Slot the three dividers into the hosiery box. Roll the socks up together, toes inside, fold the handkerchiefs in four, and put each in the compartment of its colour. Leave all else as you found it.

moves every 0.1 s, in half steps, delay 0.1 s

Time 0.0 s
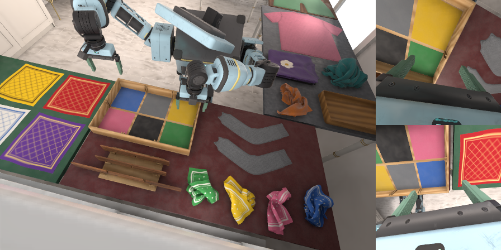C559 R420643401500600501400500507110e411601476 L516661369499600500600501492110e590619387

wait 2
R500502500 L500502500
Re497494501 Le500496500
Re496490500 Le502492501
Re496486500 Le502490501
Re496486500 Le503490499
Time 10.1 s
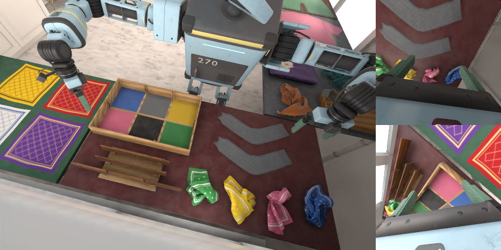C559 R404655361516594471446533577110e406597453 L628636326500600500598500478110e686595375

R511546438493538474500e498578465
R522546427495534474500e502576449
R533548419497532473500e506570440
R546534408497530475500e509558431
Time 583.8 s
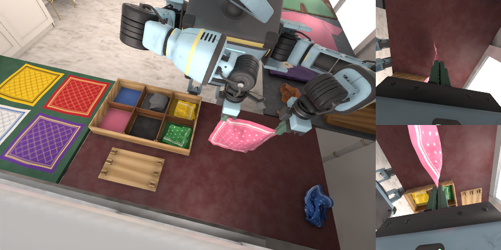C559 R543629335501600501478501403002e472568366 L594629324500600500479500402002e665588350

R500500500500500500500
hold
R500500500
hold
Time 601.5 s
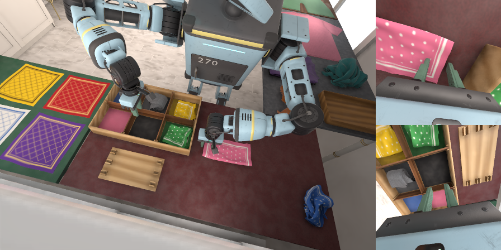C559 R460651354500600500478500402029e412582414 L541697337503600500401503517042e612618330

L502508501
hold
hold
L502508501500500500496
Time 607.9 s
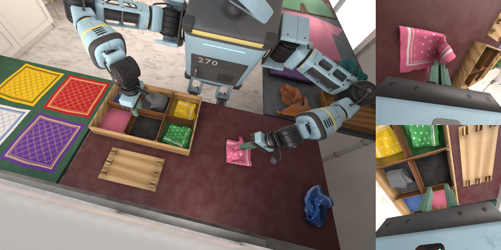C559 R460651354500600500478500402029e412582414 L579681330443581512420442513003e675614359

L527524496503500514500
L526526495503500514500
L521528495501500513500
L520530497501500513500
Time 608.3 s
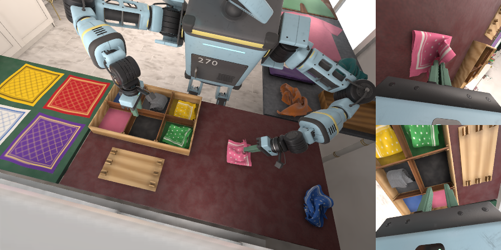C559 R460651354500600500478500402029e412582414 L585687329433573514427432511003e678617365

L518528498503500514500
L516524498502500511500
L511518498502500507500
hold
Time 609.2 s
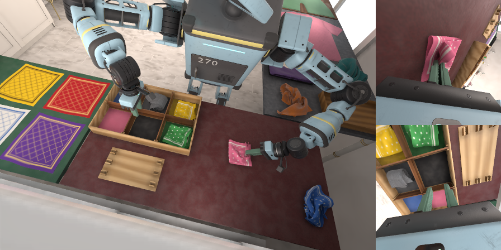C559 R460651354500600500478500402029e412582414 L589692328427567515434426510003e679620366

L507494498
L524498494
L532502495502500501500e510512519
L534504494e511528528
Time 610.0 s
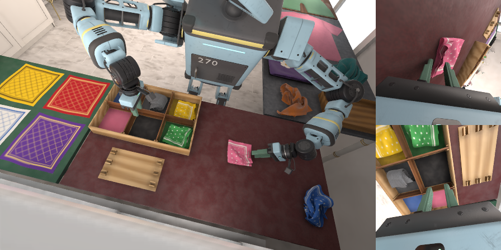C559 R460651354500600500478500402029e412582414 L598692326430570515431428510028e682626374

L498478499494500472500
L496476500493500469504
L496476500493500469500
L496476499494500470504
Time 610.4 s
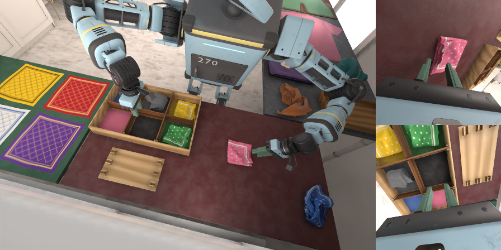C559 R460651354500600500478500402029e412582414 L598687326447584510417446514036e682623372

L496476500495500468500
L496476500495500468503
L496476500494500470500
L496476500494500470500
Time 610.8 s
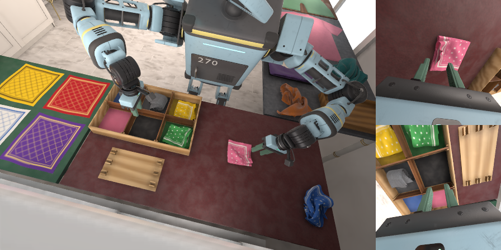C559 R460651354500600500478500402029e412582414 L598682326466594507407465515043e679623368

L497480501495500474500
L498486499496500481500
L500492500
L500496500499500497503
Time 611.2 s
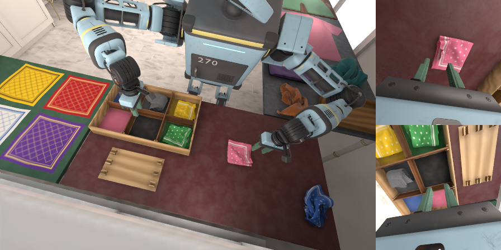C559 R460651354500600500478500402029e412582414 L597678326482598503403482516043e675624362

hold
hold
hold
hold
L496508505501502498500
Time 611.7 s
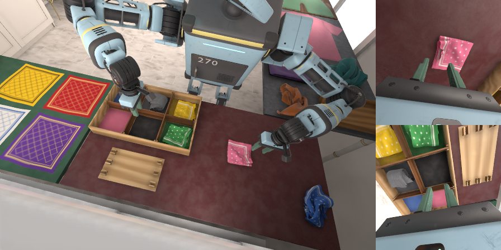C559 R460651354500600500478500402029e412582414 L597678326483598503403483516046e674624362

L493518508500502494500
L491528514498502489503
L487534517497504486504
L487536517497504486500
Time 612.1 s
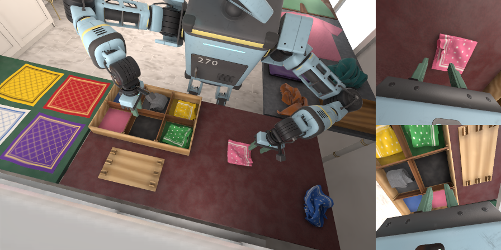C559 R460651354500600500478500402029e412582414 L596683328489599503402489518050e672626360

L488538515496504488500
L492540510498504493500
L493542506
L497534503e494508498
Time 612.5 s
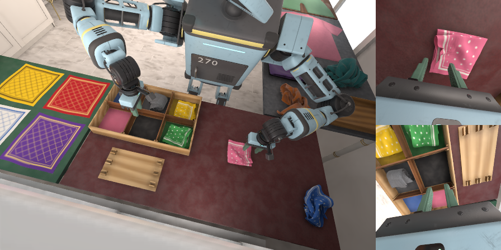C559 R460651354500600500478500402029e412582414 L593691331496600501402496521050e668631357

L499524502
L500512500
hold
hold
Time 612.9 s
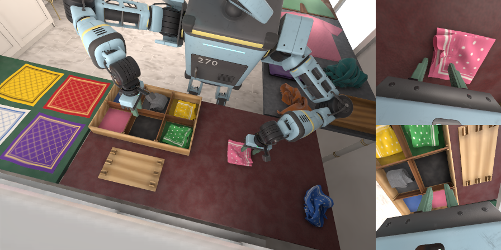C559 R460651354500600500478500402029e412582414 L593696331496600501402496521050e667633357

hold
L500502500
L500504500
L500506500
L498508499
L498508499
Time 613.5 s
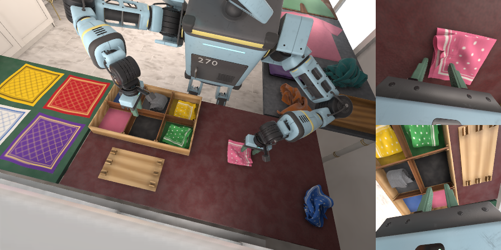C559 R460651354500600500478500402029e412582414 L593697331496600501402496521050e667633357

R500500500 L500510500
L500510500500500500500
L500508500
hold
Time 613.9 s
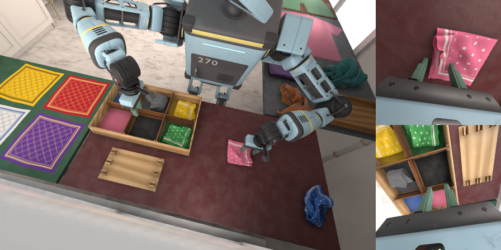C559 R460651354500600500478500402029e412582414 L593697331496600501402496521050e667633357

hold
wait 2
L498506499500500500496
L496506500
L496508500500498500495
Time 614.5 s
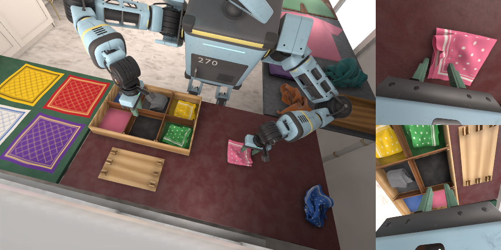C559 R460651354500600500478500402029e412582414 L593697331496600501402496521046e667633357

L496506500
L497508501500500500495
L496508500
L497506501500500500496
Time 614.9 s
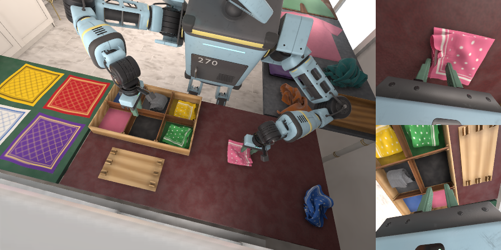C559 R460651354500600500478500402029e412582414 L592697331496600501402496521037e666634357

L496508500
L497508501502500501495
L496508500
L497508501500498500497
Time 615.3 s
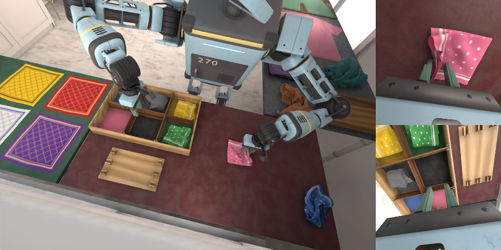C559 R460651354500600500478500402029e412582414 L591697331495600502402495521028e666634357

L496508500
L497508501500500500495
L495508502
L497508501502500501496
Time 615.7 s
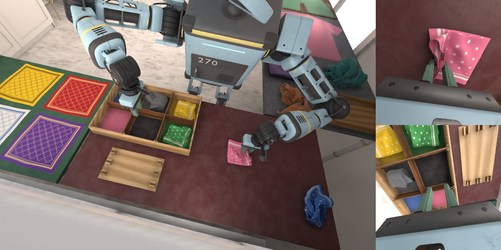C559 R460651354500600500478500402029e412582414 L590697332494600501402494520020e665634357

L496508500
L497508501500500500495
L495508502499500502500
L495508502501500503495
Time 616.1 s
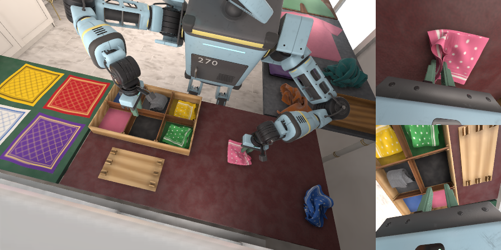C559 R460651354500600500478500402029e412582414 L589697332493600501402493520014e665635356

L495508502501500503500
L495508502501500503497
L492508503501500503500
L495508502501500503497
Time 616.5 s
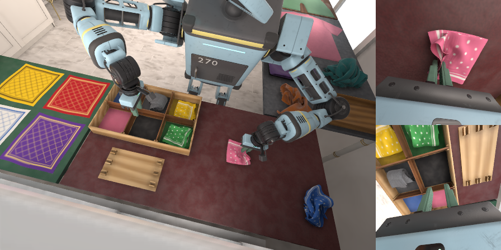C559 R460651354500600500478500402029e412582414 L588697332491600502402491520007e665635357

hold
hold
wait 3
L497498501
L497496501
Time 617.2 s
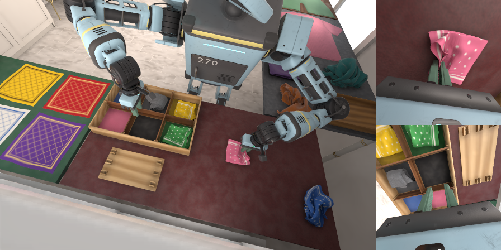C559 R460651354500600500478500402029e412582414 L588697332490600502403490520004e665635357

L497490501
L497482501499500497500
L497478501
L496478500
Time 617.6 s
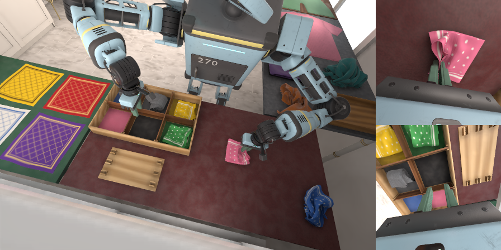C559 R460651354500600500478500402029e412582414 L587694332491600502402491520004e665634356

L498482499
L498488499
hold
L500498500
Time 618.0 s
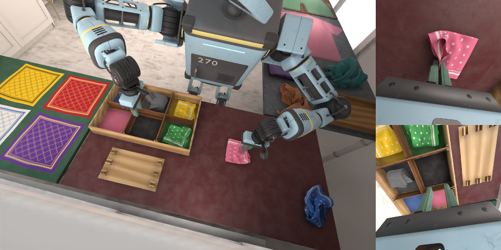C559 R460651354500600500478500402029e412582414 L587690332491600502402491520004e665633355

hold
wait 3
R493500502 L495492502
R487498506 L489480502
R477496508 L481468504
